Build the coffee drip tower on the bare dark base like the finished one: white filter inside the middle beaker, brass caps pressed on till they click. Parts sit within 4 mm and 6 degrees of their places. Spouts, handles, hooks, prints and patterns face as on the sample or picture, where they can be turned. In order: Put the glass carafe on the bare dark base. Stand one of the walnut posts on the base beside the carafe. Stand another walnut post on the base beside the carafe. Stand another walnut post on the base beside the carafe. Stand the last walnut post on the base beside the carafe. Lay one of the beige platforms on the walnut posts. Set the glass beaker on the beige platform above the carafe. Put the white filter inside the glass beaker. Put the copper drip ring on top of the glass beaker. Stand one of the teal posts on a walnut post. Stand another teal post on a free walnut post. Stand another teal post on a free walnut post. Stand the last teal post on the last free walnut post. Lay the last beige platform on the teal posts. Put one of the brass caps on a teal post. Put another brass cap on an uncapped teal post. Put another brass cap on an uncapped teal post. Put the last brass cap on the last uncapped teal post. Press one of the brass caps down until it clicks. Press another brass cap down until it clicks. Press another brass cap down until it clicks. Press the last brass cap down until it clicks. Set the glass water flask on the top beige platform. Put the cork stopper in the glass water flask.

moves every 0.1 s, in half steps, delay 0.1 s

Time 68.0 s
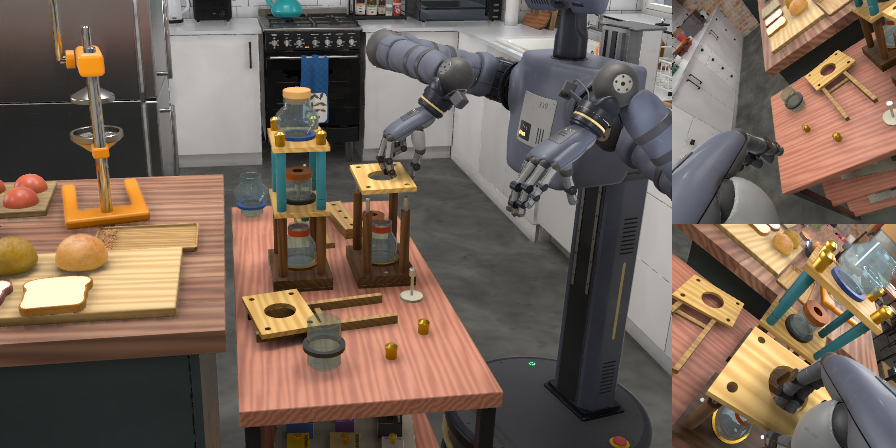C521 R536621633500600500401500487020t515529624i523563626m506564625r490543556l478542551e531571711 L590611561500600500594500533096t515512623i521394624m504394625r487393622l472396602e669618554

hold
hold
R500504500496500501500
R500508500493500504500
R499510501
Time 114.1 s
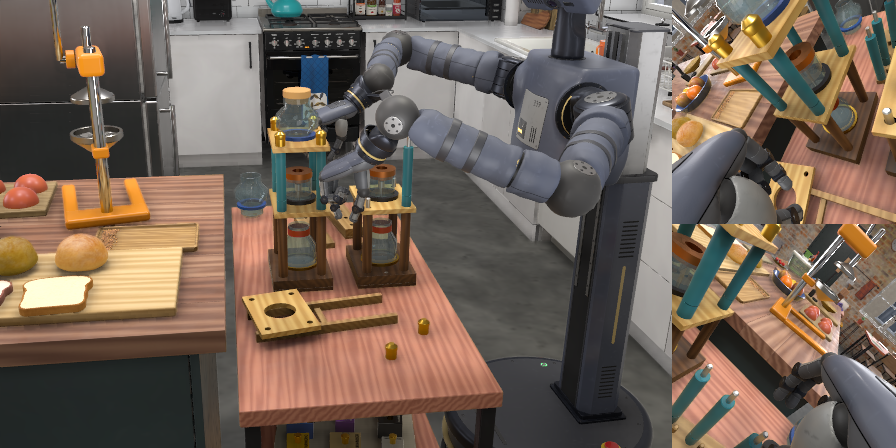C521 R493629687476597492410475465040t515520624i524574625m506574625r490540566l479539559e543580779 L506625583500600500587500450007t515469624i516438625m507457574r490460566l478461560e599604556

R499516501
hold
hold
hold
R501524499501502501500t500504500i500495500m500495500
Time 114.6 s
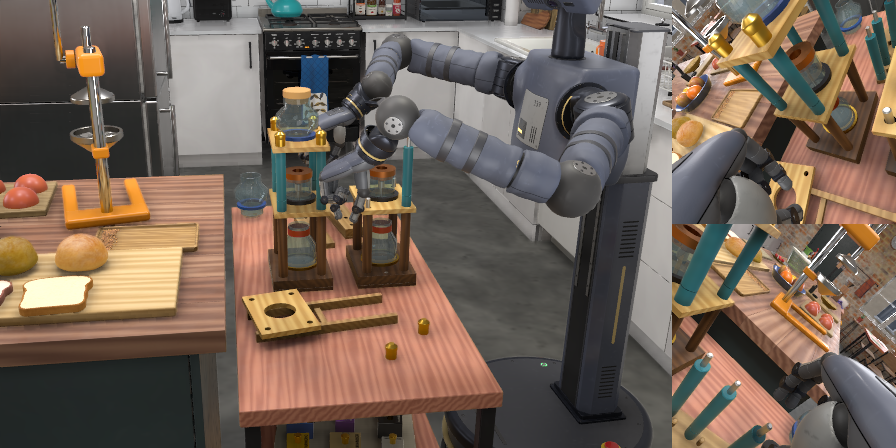C521 R492632688476597492410475465040t515520624i524574625m506574625r490540566l479539559e543583780 L506625583500600500587500450007t515469624i516438625m507457574r490460566l478461560e599604556

R501550499
R501564499i500495500m500495500
R500568500t500503500i500495500m500495500
R500566500t500503500i500495500m500495500e495528494
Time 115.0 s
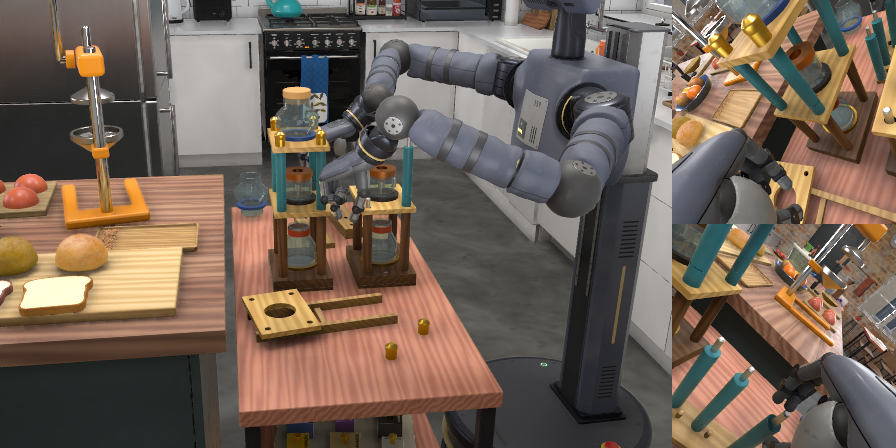C521 R492641688475597493410474466031t515523624i524569625m506569625r490540566l479539559e542587779 L506625582500600500587500450007t515469624i516438625m507457574r490460566l478461560e599604556

R500558500i500495500m500495500
R500544500t500503500i500495500m500495500
R501532501t500503500i500495500m500495500
R500514500t500503500i500494500m500495500
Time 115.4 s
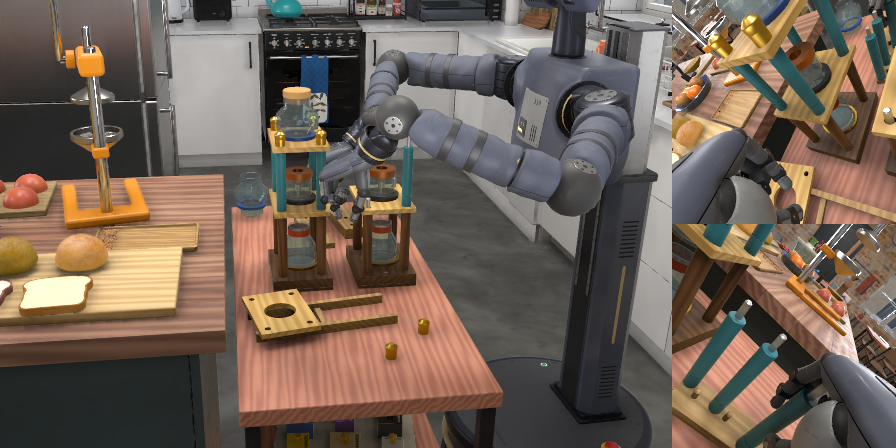C521 R492654688476597493410475466022t515526624i524563626m506563625r490540566l479539559e541594777 L506625583500600500587500450007t515469624i516438625m507457574r490460566l478461560e599603556

Rt500504500i500494500m500495500
Ri499500500m500500499
R500502500500500500500t500504500m500501499
Rt500502500i499495499m500497499
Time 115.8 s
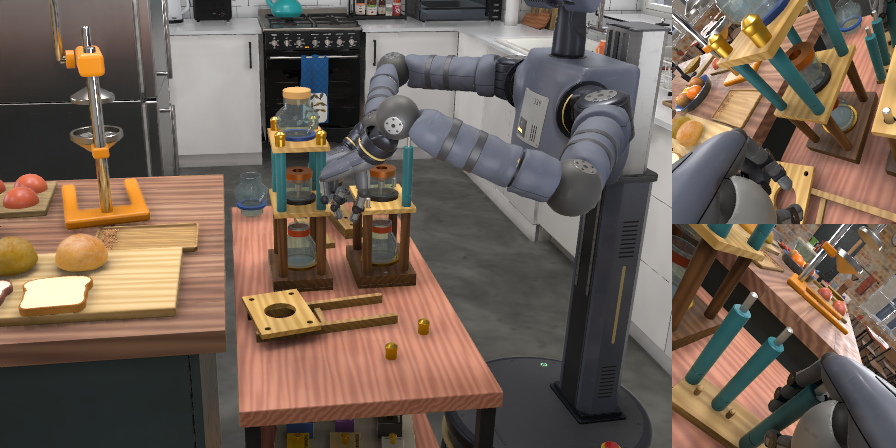C521 R492655688475597492410474466015t515530624i524559626m506560626r490540566l479539559e541595777 L506625583500600500587500450007t515469624i516438625m507457574r490460566l478461560e599603556

R501496501t500505499i499492498m500494499r500500498l500500499
R500484500t501509497i499490497m500492497r500500497l500500497
R500470500t501511496l501500497
R501456499t501511497i499493498m499495498r500500497
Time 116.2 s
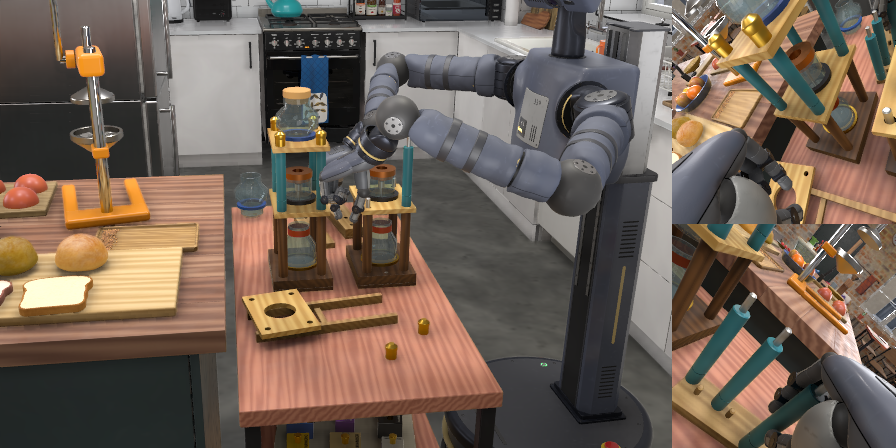C521 R492654688475597492410474466013t515530624i524558626m507558625r490540564l479539558e541594777 L506625583500600500587500450007t515469624i516438625m507457574r490460566l478461560e599603556

R504444499r500500497l501501498
R515430492l500500498
R528420480r500500497l500500498
R536420465l500500498
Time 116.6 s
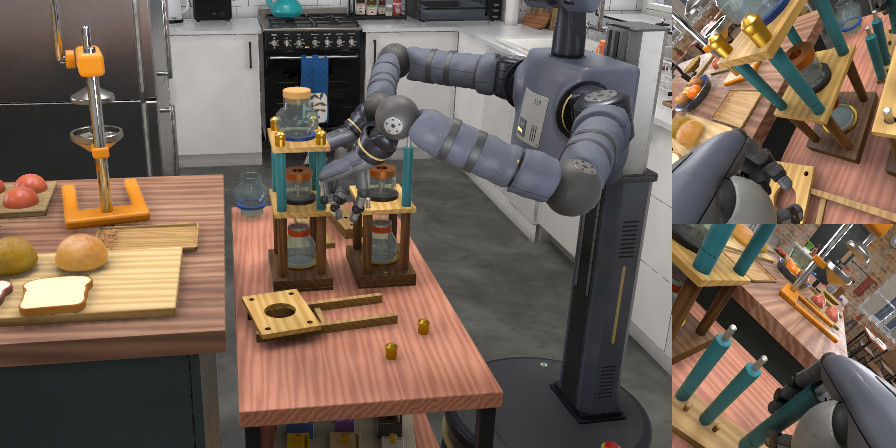C521 R494642687475597492410474466013t515530624i524557626m506558625r490540561l479540555e542588778 L506625583500600500587500450007t515469624i516438625m507457574r490460566l478461560e599603556

R537424451r500501497l500501498
R536430438e486450445
R534436433
R530438428t502511497r500501499l500501498
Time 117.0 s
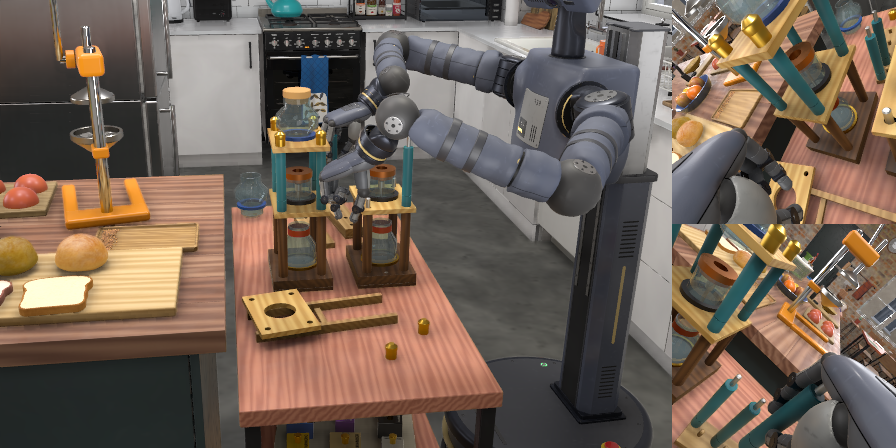C521 R501627679475597492410474466013t515530624i524557626m506558625r490540558l478540553e539578770 L506625583500600500587500450007t515469624i516438625m507457574r490460566l478461560e599603556

R530442425
R529444424
R529446424r500501499
R525452429
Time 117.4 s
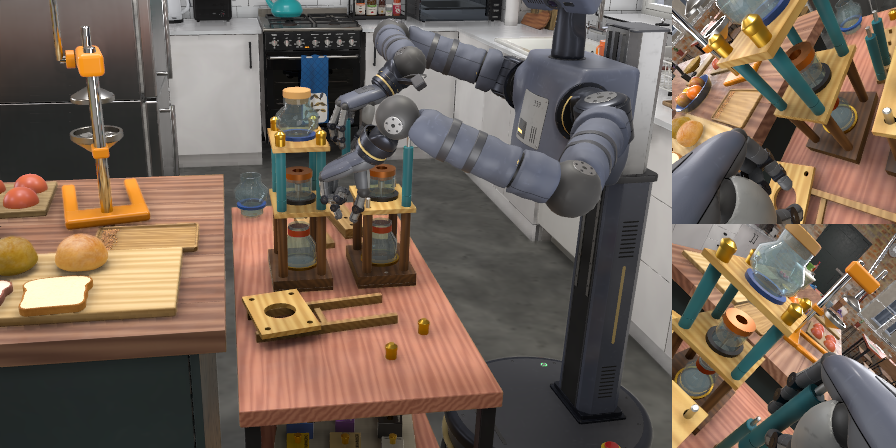C521 R508614662475597493410474466013t515530624i525557626m506558625r490541557l478541551e537569754 L506625583500600500587500450007t515469624i516438625m507457574r490460566l478461560e599604556

R522460438
R515482457
R509500474
R503516489
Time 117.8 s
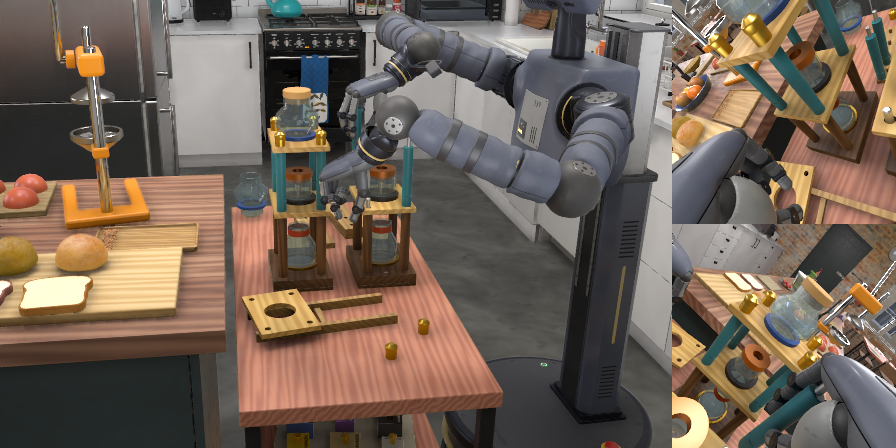C521 R513604647475597493410474466013t515530624i525557626m506558625r490542556l478541551e538564740 L506625582500600500587500450007t515469624i516438625m507457574r490460566l478461560e599604556

R501522499
R501514501
hold
hold
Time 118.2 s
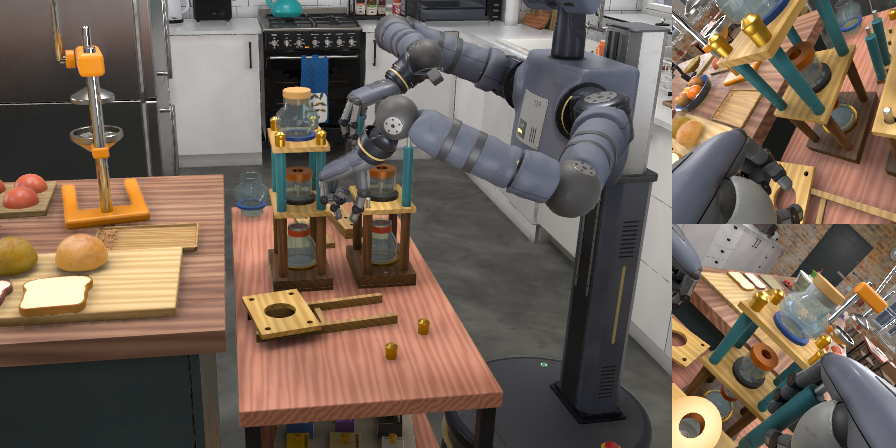C521 R514607645475597492410474466013t515530624i525557626m506558625r490542556l478541551e537565738 L506625583500600500587500450007t515469624i516438625m507457574r490460566l478461560e599604556

R500506500500500503500
R501514499500500506500
R501516499
R501516499
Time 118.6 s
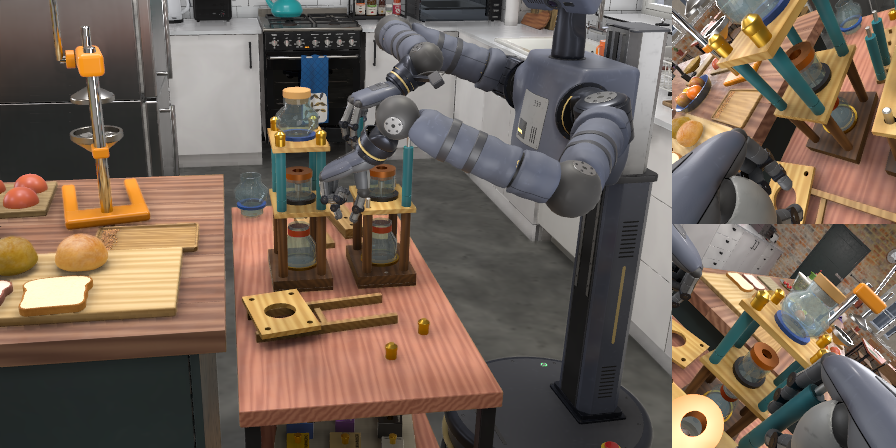C521 R514609645473596492410472466013t515530624i525557626m506558625r490542556l478541551e537566738 L506625583500600500587500450007t515469624i516438625m507457574r490460566l478461560e599604556

R501516499499500501500
R500514500
R501510501
R501508501
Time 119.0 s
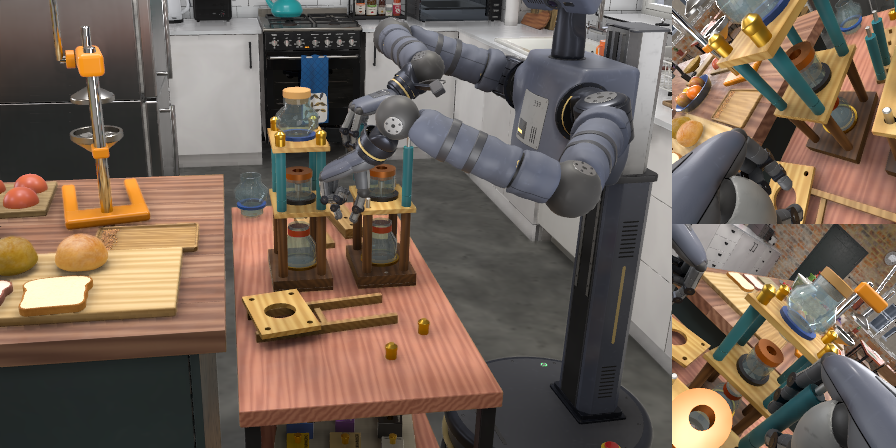C521 R514612645472596492411471466013t515530624i525557626m506558625r490542556l478541551e537567737 L506625583500600500587500450007t515469624i516438625m507457574r490460566l478461560e599604556

R499508501
hold
hold
R499516501
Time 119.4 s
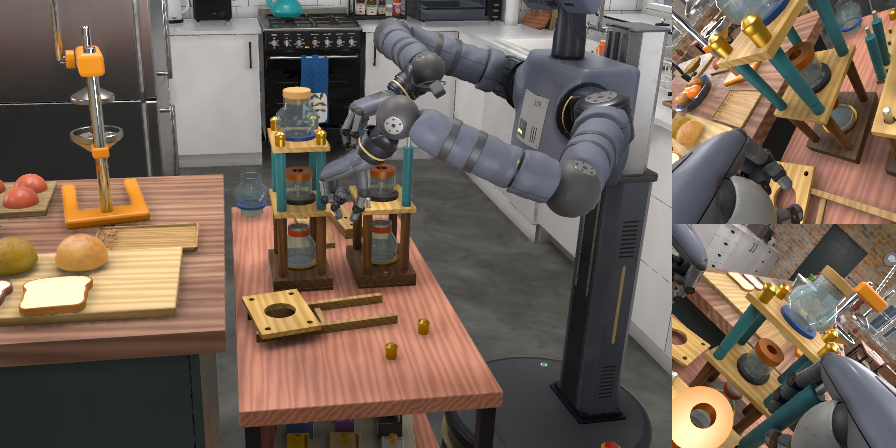C521 R514612645472596491411471466012t515530624i525557626m506558625r490542556l478541551e537567738 L506625583500600500587500450007t515469624i516438625m507457574r490460566l478461560e599604556

R499528501
R499536501501500499500
R496544501
R496548501
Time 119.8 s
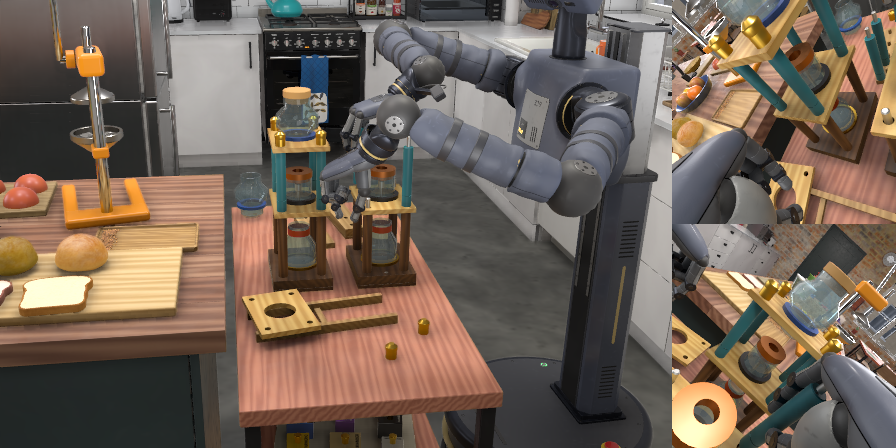C521 R514615645471595491411470466012t515531624i525557626m506558625r490542556l478541551e536569737 L507625583500600500587500450007t515469624i516438625m507457574r490460566l478461560e599604556

R496548501
R497546503
R496548504
R494548502
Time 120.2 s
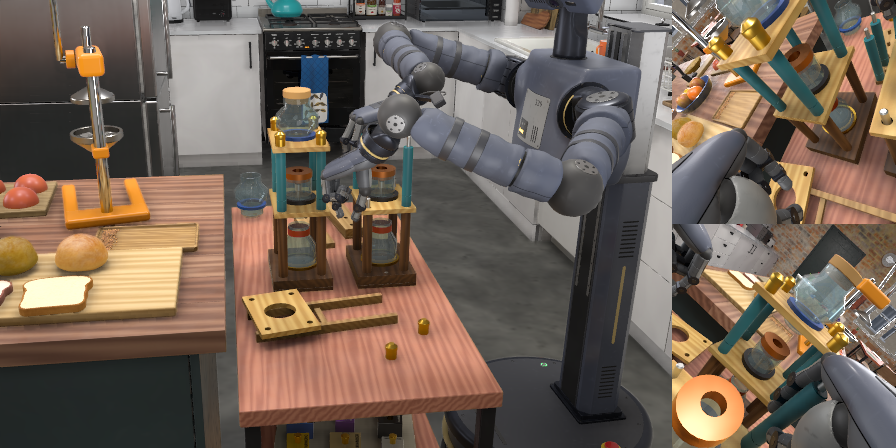C521 R514617645471595490411469466011t515532623i525558626m506558625r490542556l478541551e536570737 L507624583499600500587500450007t515469624i516438625m507457574r490460566l478461560e599604556

hold
hold
R496524501t501506499i498494498m500495498
R496504501t500502499i499498499m500498499
R494500500t500499500i500501500m500501500
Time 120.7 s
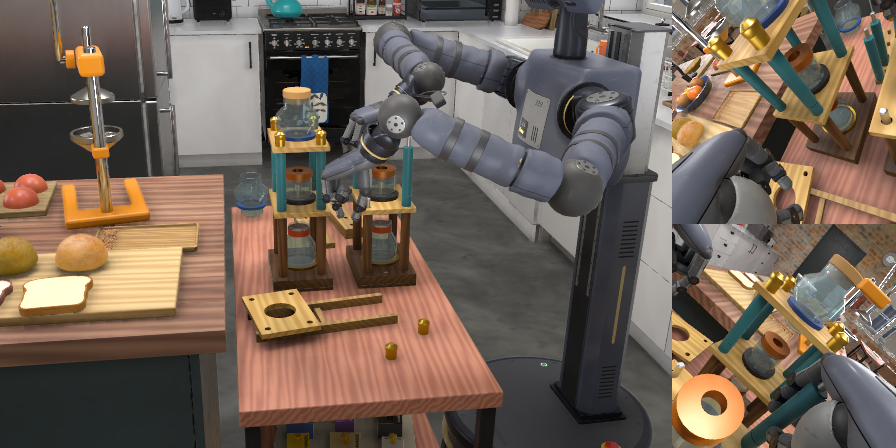C521 R514617645471595491411470466011t515532623i525558626m506559625r490542556l478541551e536570737 L507624583499600500587500450007t515469624i516438625m507457574r490460566l478461560e599604556

R497498500t500498500i500502500m500502500
R501484501t500497500i500503500m500503500
R501464501t500496500i500504500m500504500
R500446500t500488501i499516499m500514500r500500503l500500503
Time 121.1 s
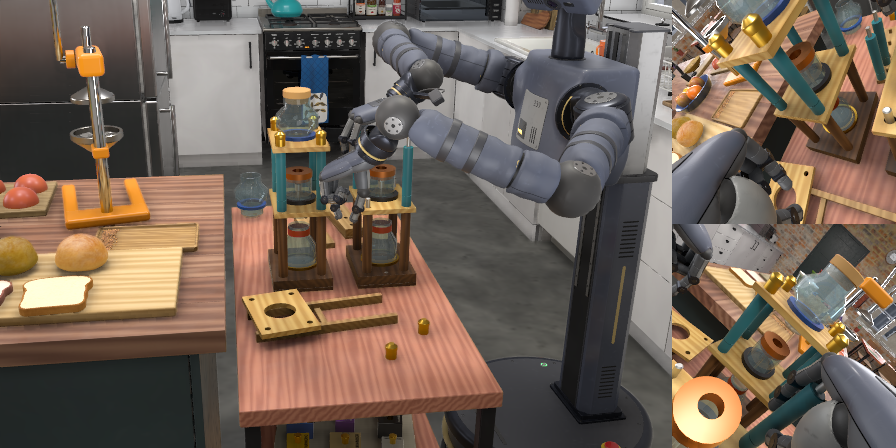C521 R514616645472596492411471466017t515529623i525561626m506561626r490542556l478541551e536569737 L506625583500600500587500450007t515469624i516438625m507457574r490460566l478461560e599604556

R500436500t500490501i499513499m500512500r500499504l500499503
R501432501t500494500r500498507l501498506
R500434503t500499500m501503500l500499503
R498448504500502500500r500500504
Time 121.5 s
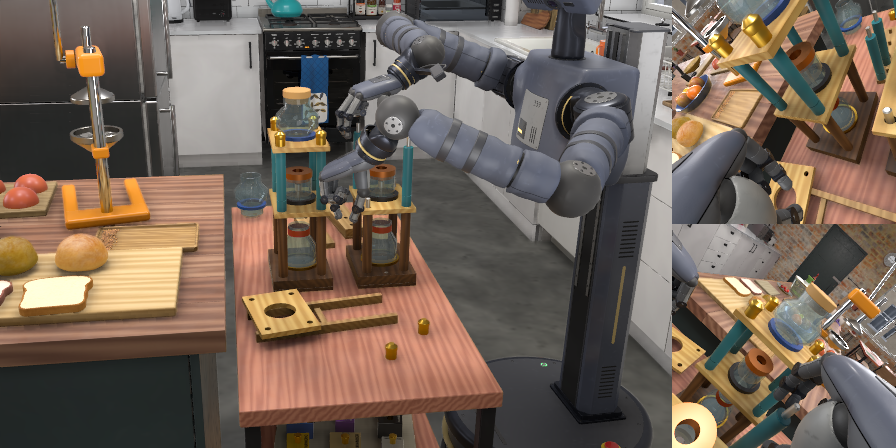C521 R514602645472596492411471466040t515519624i524574625m506574626r490541561l478540554e538562738 L506625583500600500587500450007t515469624i516438625m507457574r490460566l478461560e599604556

R495466510500504500500r500500502l500500502
R486492526500504500500r500500502
R475518544499506499500i500499500
R464544556500508497500l501500502
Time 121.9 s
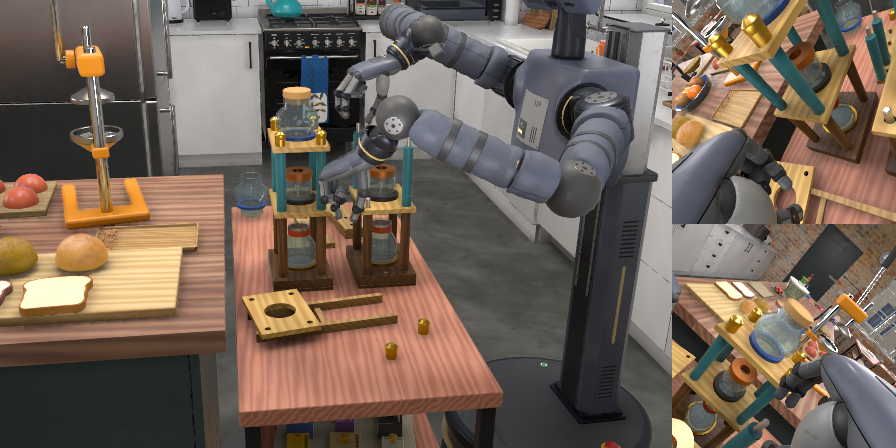C521 R512595648472596493410471468041t515519624i524575625m507575626r490540565l478540558e540559741 L506625582500600500587500450007t515469624i516438625m507457574r490460566l478461560e599604556

R455558561500508497500
R451568559499508499500
R450572555499508499500
R452574551500508500500
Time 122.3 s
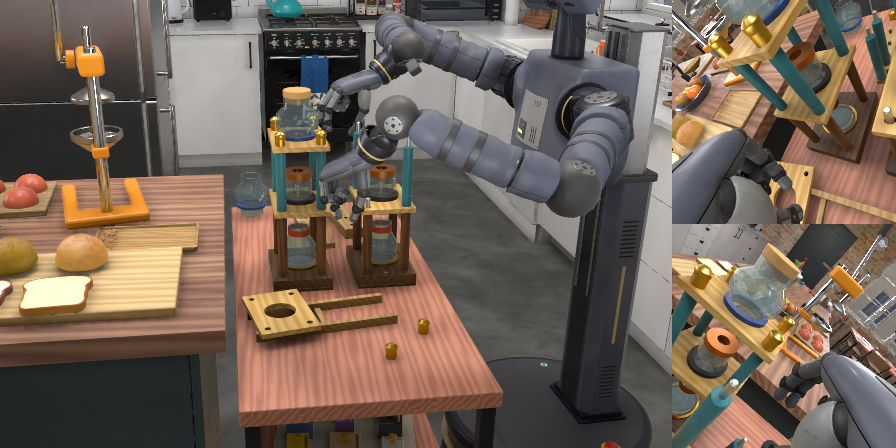C521 R504604659473596494408473473040t515519624i524574625m507575626r490540566l479540559e538566752 L506625583500600500587500450007t515469624i516438625m507457574r490460566l478461560e599604556

R455576548500508500500
R462574539500508497500
R471568528500508497500
R485554513
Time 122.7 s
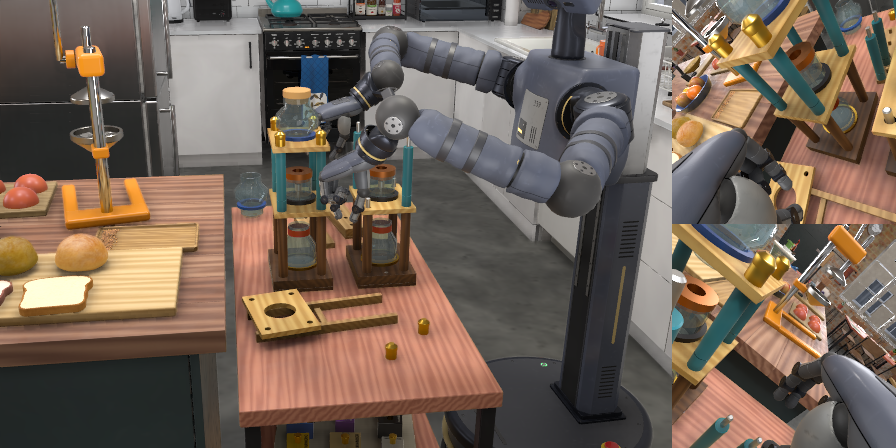C521 R493623671474597495406474479040t515519624i524574625m507575626r490540566l479540559e536576759 L506625583500600500587500450007t515469624i516438625m507457574r490460566l478461560e599604556

R496536504
R500516500
hold
hold
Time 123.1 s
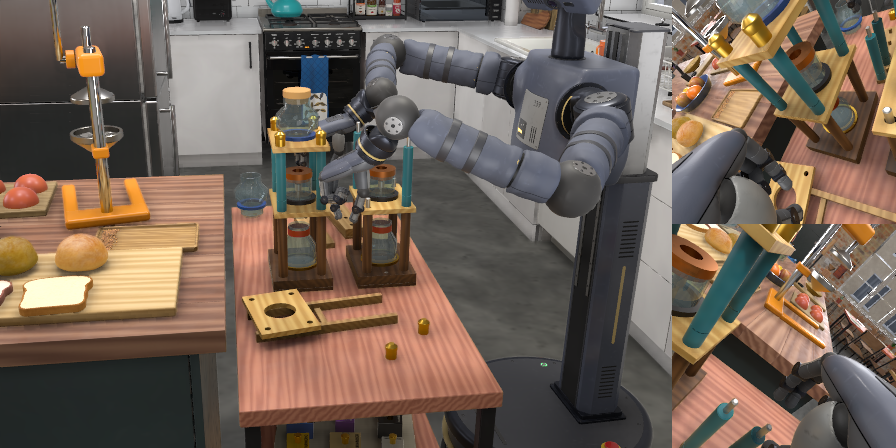C521 R491632673475597496405474481040t515519624i524574625m507575626r490540566l479540559e536581760 L506625582500600500587500450007t515469624i516438625m507457574r490460566l478461560e599604556

hold
R503524500t500505500i500496500m500494499
R503550500
R500564500i500496500m500494500
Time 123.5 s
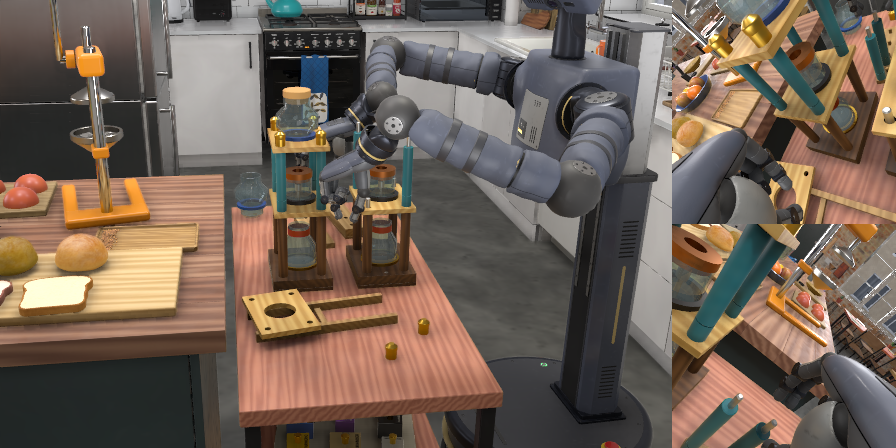C521 R491634673475597496405474481038t515520624i524573625m507573626r490540566l479540559e535582760 L506625583500600500587500450007t515469624i516438625m507457574r490460566l478461560e599604556

R500566500500502500500t500504500i500496500m500496500
R501564501i500496500m500496500
R500558500t500504500i500496500m500495500
R500544500t500504500i500496500m500495500
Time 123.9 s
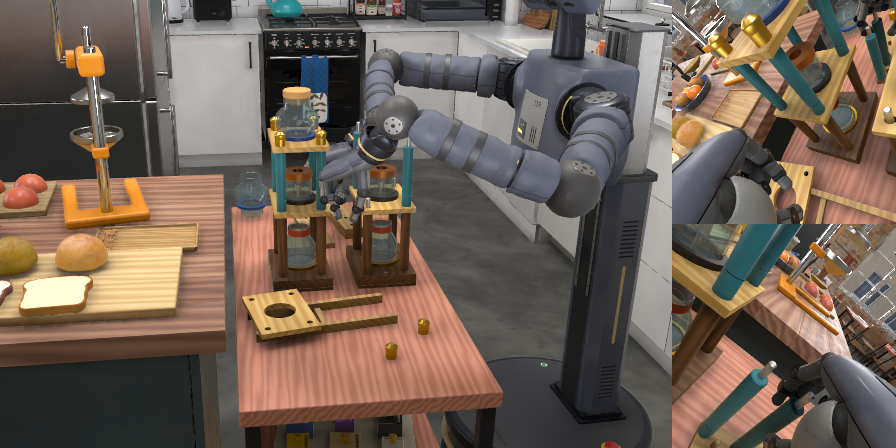C521 R492650673475597496405474482025t515526624i524567625m507566625r490540566l479540559e534589758 L506625583500600500587500450007t515469624i516438625m507457574r490460566l478461560e599604556

R500528500t500504500i500496500m500495500
R500514500t500504500i500496500m500495500
Rt500504500i500495500m500495500
R501502501t500499500i500495500m499500500
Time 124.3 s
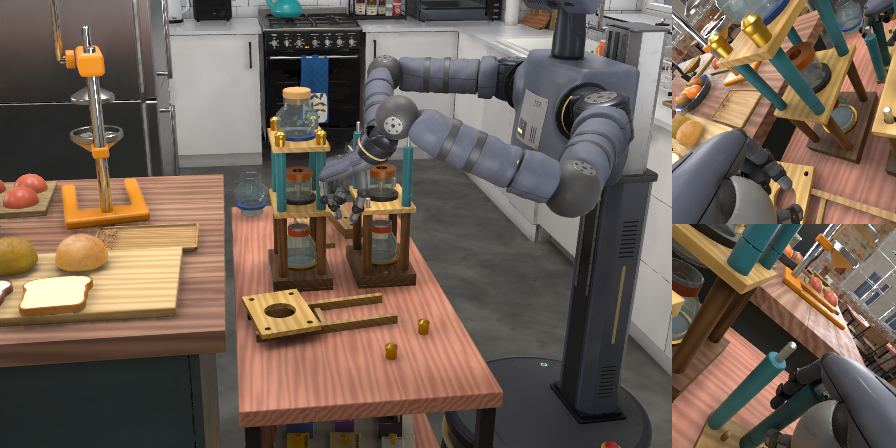C521 R491655673475597496405474482017t515530624i524563625m507561625r490540566l479540559e534593758 L506625583500600500587500450007t515469624i516438625m507457574r490460566l478461560e599604556

Ri500495500m500501499
Rt500504499i499499500m500497499
R500498500t501509498i499497498m500494498r500500498l500500498
R500484500t501513497i498496498m499492498r500500497
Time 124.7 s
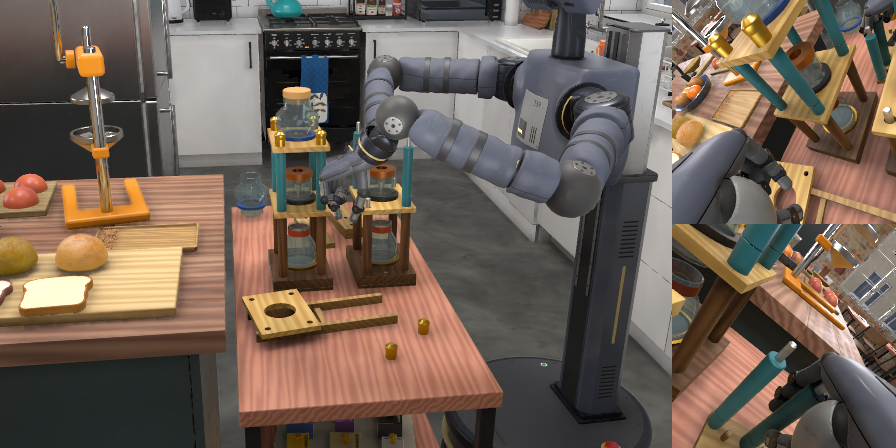C521 R492655673475597496405474482015t515531624i524560626m507560625r490540566l479540559e534593758 L506625583500600500587500450007t515469624i516438625m507457574r490460566l478461560e599604556

R500468500t501510498m499494498l500500497
R501454501r500500497
R508446501t500509497r500500497l501501498
R521432500l501501498
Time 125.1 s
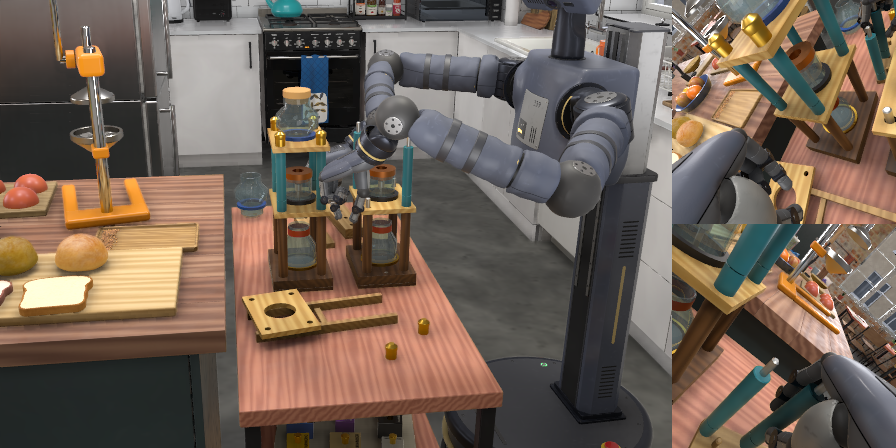C521 R492648673475597496405474482013t515532624i523560625m506559626r490540562l479540556e534590758 L506625583500600500587500450007t515469624i516438625m507457574r490460566l478461560e599604556

R538422498i500495498r500500497l500501498
R553422490
R563426481t500511497m500494497r500501497l500500498
R568432471
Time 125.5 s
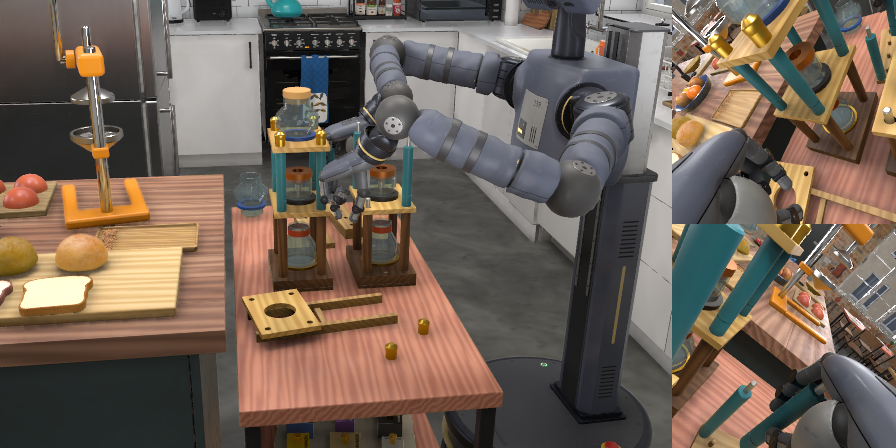C521 R501631672475597496405474482013t515532624i524560625m506559626r491540559l479541554e535581759 L506625583500600500587500450007t515469624i516438625m507457574r490460566l478461560e599604556

R567436464l500501498
R568440459r499501499
R568440456
R566442454
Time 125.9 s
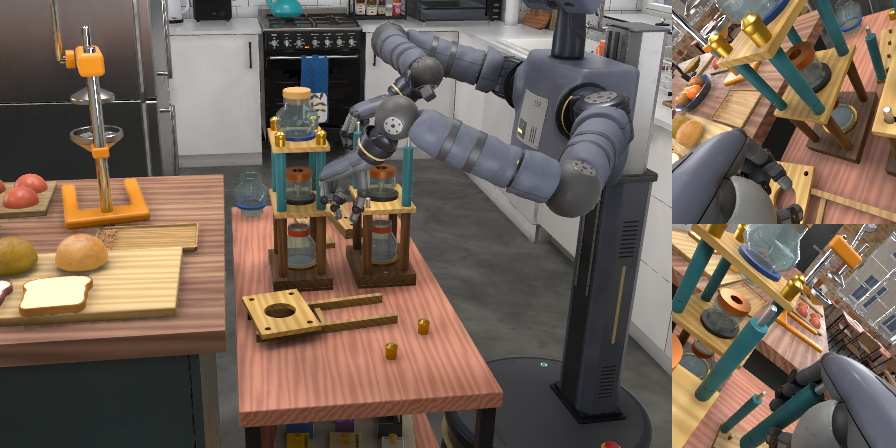C521 R517617663475597496405474482013t515532624i524560625m506559625r490542557l478542552e536572751 L506625583500600500587500450007t515469624i516438625m507457574r490460566l478461560e599604556

R564444451m500493497r500501499l500500499
R555452448
R546462449e521456439
R531480462e521458457
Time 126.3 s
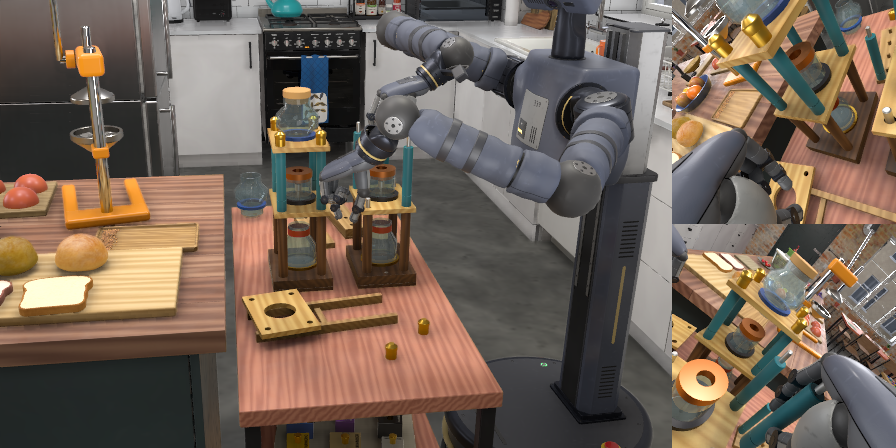C521 R530606652475597496405474482013t515532624i524560625m506559625r490542556l478542551e538563737 L506625583500600500587500450007t515469624i516438625m507457574r490460566l478461560e599604556

R517500477e514476474
R508516491
R501522499
hold
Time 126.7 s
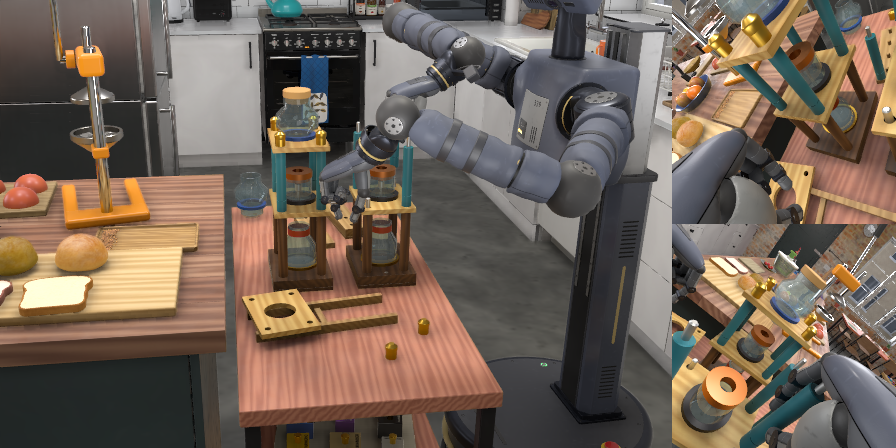C521 R533606648475597496405474482013t515532624i524560625m506559625r490543556l478542551e541558730 L506625583500600500587500450007t515469624i516438625m507457574r490460566l478461560e599604556

R500504500
hold
hold
R501508499501500504500
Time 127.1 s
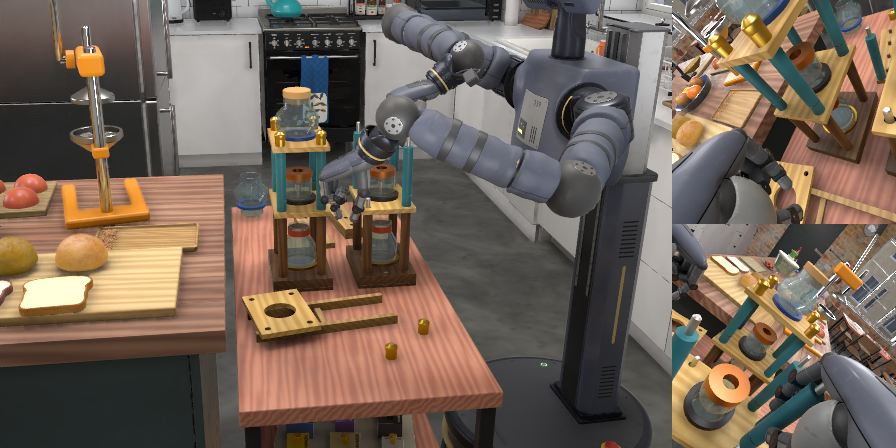C521 R533607648475597496405474482013t515532624i524560625m506559625r490543556l478542551e541558730 L506625582500600500587500450007t515469624i516438625m507457574r490460566l478461560e599604556

R504518496502500506500
R504520496
R500520500
R500516503
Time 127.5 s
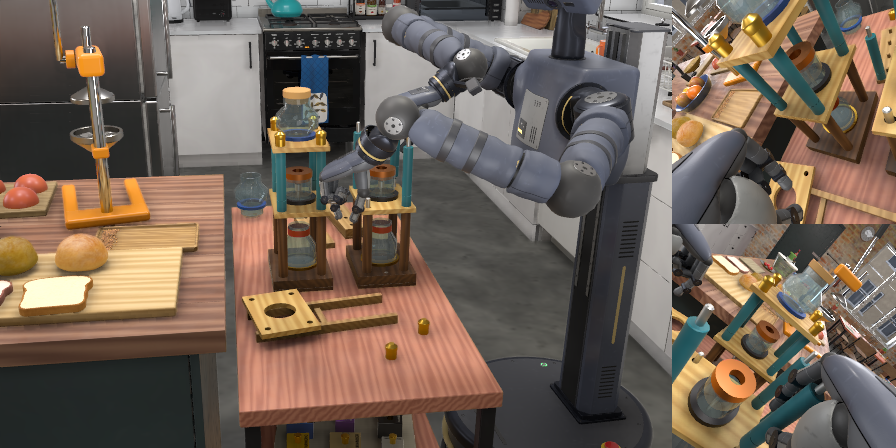C521 R534611647472596497406472482013t515532624i524560625m506559625r490543556l478542551e541559728 L506625582500600500587500450007t515469624i516438625m507457574r490460566l478461560e599604556

R501510501
R500508500t499510497i499496499
R500506500
hold
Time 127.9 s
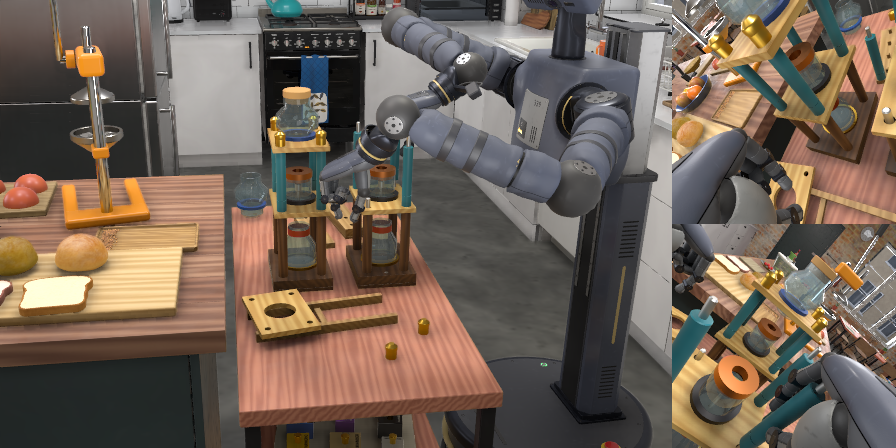C521 R534613647472596497406472482013t515532624i524560625m506559625r490543556l478542551e540560727 L507625583500600500587500450007t515469624i516438625m507457574r490460566l478461560e599604556

hold
R499518501
R499534501
R500542503
R498548504
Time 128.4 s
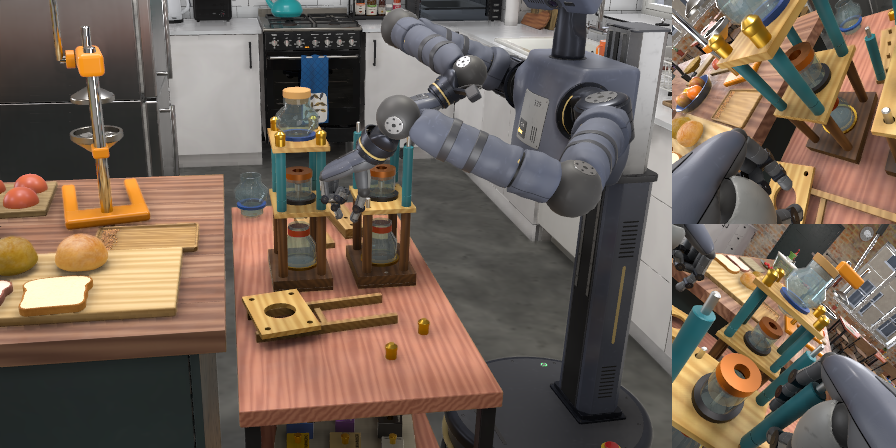C521 R534614647472596497406472482012t514533624i524560625m506559625r490543556l478542551e540561727 L507625583500600500587500450007t515469624i516438625m507457574r490460566l478461560e599604556

R497546503m500491496
R497542503t502509498m500493498
R497542503
R496542501
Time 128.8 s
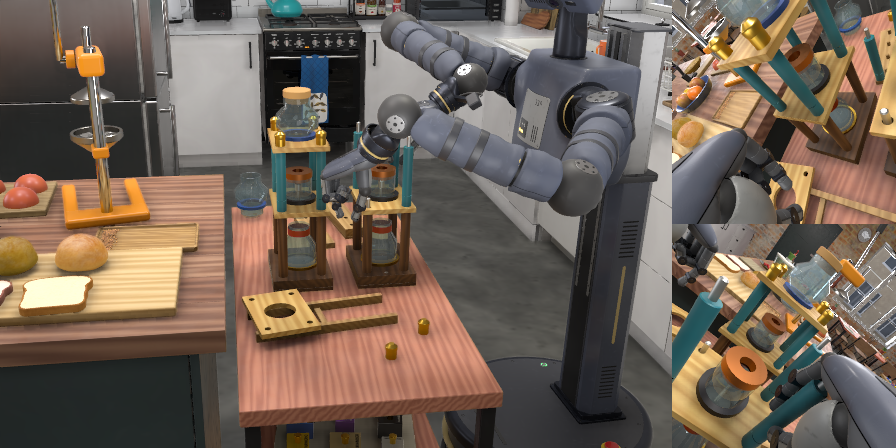C521 R534618648471595496406470482012t514534623i524560625m506560625r490543556l478542551e539563727 L507624583499600500587500450007t515469624i516438625m507457574r490460566l478461560e599604556

hold
hold
R496520501t501507498i499496499m500495498
R496504501t500502500i500499500m500498500
R494500500t500499500i500501500m500501500
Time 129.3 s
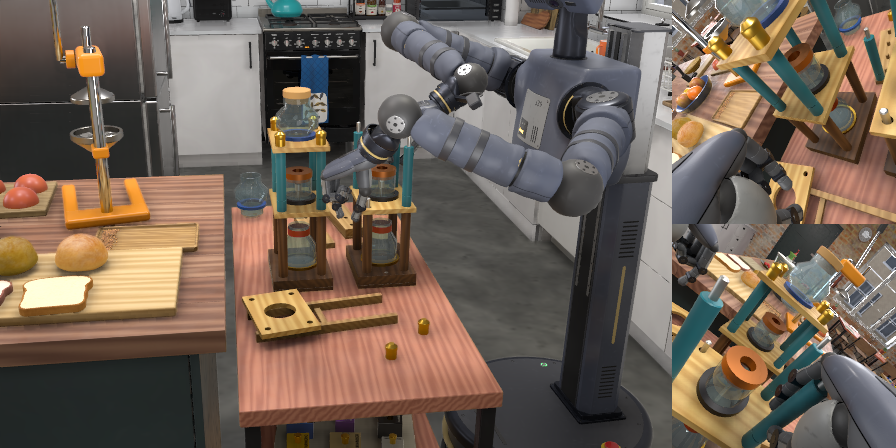C521 R534617648472596496406471482012t515534623i524561625m506560626r490543556l478542551e540563727 L507625583500600500587500450007t515469624i516438625m507457574r490460566l478461560e599604556

R499498501t500498500i500502500m500502500
R500484503t500497500i500503500m500503500
R500466500t500496500i500504500m500504500
R500448500t500489500i499511499m500513499r500500503l500498504
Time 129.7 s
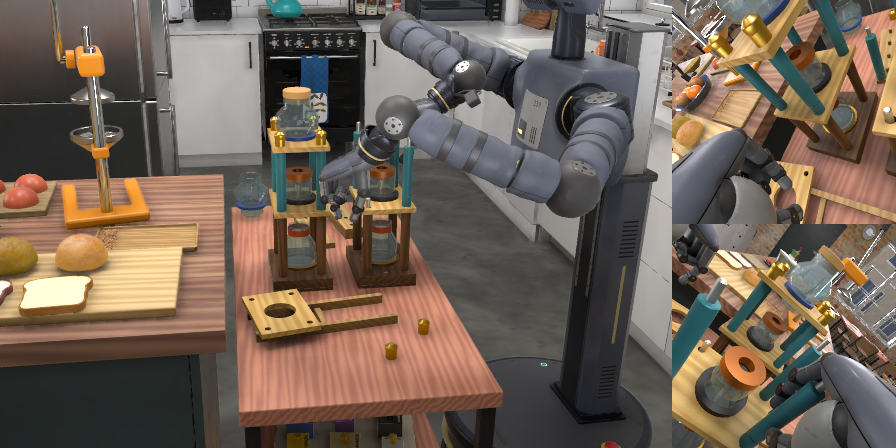C521 R534616648473596497406472481017t515531624i525563626m506562626r490543556l478542551e540561727 L506625582500600500587500450007t515469624i516438625m507457574r490460566l478461560e599604556

R501438501i499510500m500511499r500499504l500499503
R500434500r500498507l501498506
R500436500r500499504l501500503
R500448503500496500500t500499501r500500504l500500503
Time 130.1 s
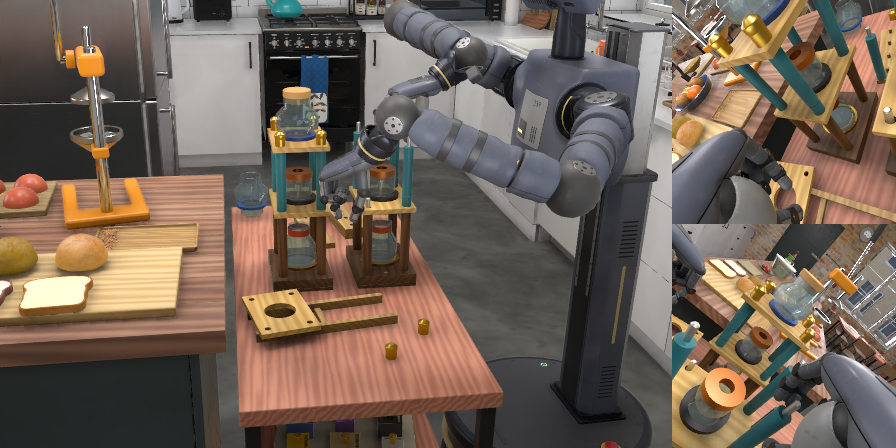C521 R534605648472596497406472482037t515521624i524573625m506573625r490542559l478540554e542555729 L506625583500600500587500450007t515469624i516438625m507457574r490460566l478461560e599604556

R495462507500492500500r500500502l500500502
R483482523500488500500r500500502
R468502539500484500500r500500502
R449524548499480499500l501500501
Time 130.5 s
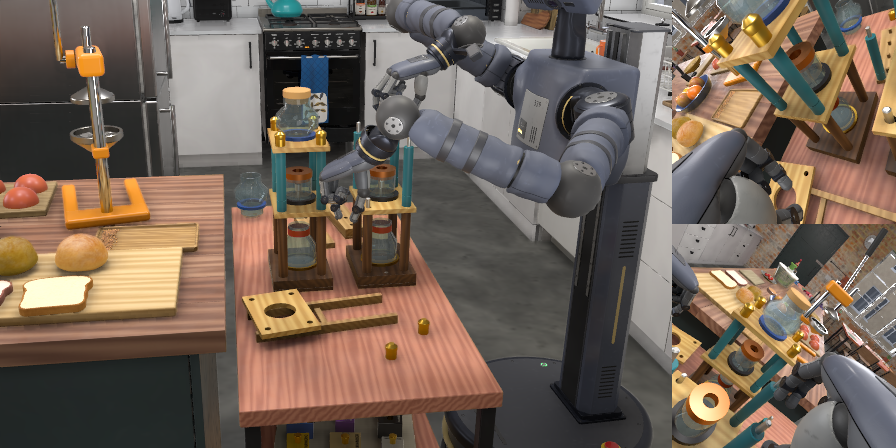C521 R533594649472596496407472477040t515519625i524574626m506574625r490541564l478540558e543552735 L506625582500600500587500450007t515469624i516438625m507457574r490460566l478461560e599604556

R433542548499478499500r500499501
R425552540500478500500
R423558528500478500500
R424562517499478499500
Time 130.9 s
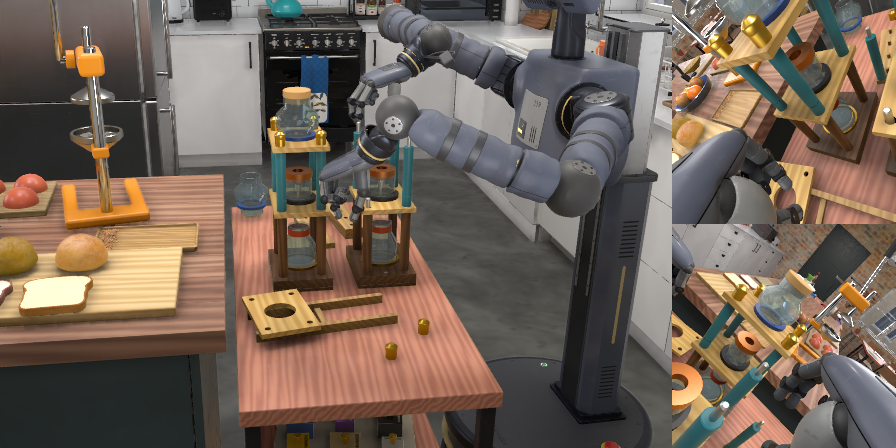C521 R520601659474596492411473464040t515520625i524574626m506574625r490540566l479540559e539562753 L506625583500600500587500450007t515469624i516438625m507457574r490460566l478461560e599604556

R424566511499480499500
R426568507500480500500
R430568503500478500500
R445566498500478500500
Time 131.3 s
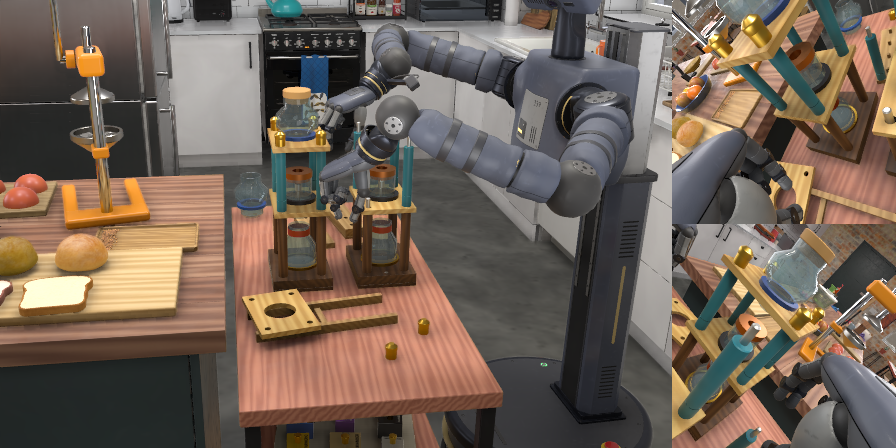C521 R502617662477596487419474448040t515520625i524574626m506574625r490540566l479540559e537575762 L506625583500600500587500450007t515469624i516438625m507457574r490460566l478461560e599604556

R462560496499482499500
R480546499499488499500
R494530500499494501500
R500516500
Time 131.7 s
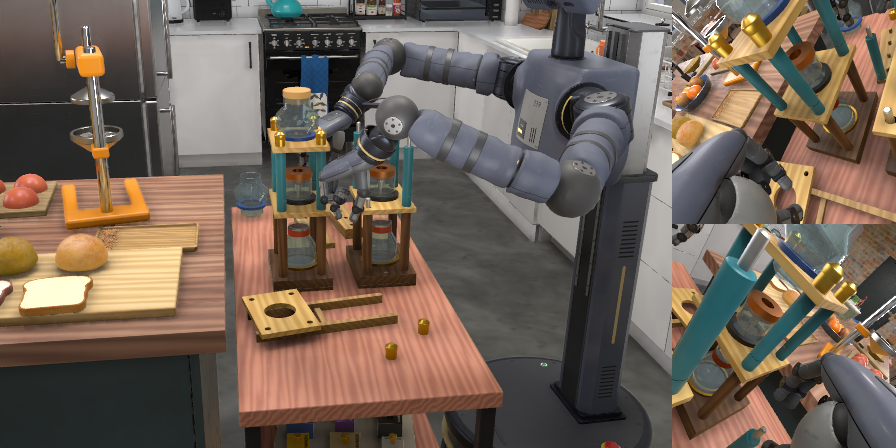C521 R493630662480597484427474437040t515520625i524574626m506574625r490540566l479540559e536584764 L506625583500600500587500450007t515469624i516438625m507457574r490460566l478461560e599604556

hold
hold
hold
R501522499t500506500i500495500m500495500
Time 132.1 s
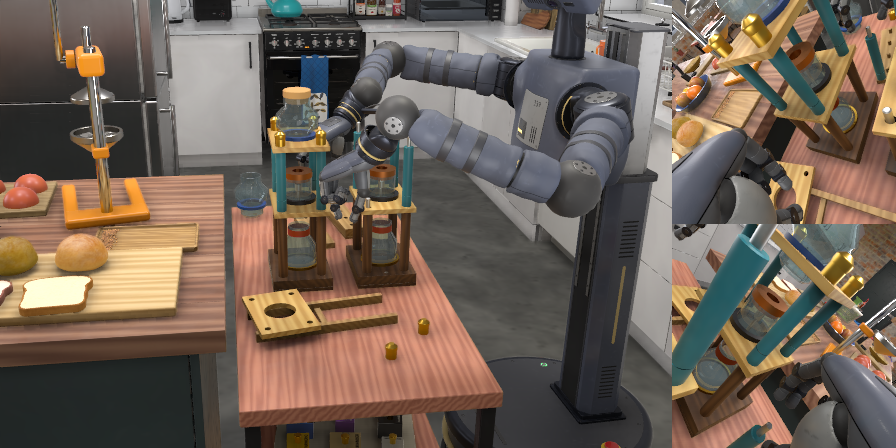C521 R492632662479596484427474436040t515520625i524574626m506574625r490540566l479540559e536585764 L506625583500600500587500450007t515469624i516438625m507457574r490460566l478461560e599604556

R501548499500500497500
R501564499t500506500i500494500m500495500
R501568499t500505500i500494500m500495500
R501566499t500505500i500494500m500495500
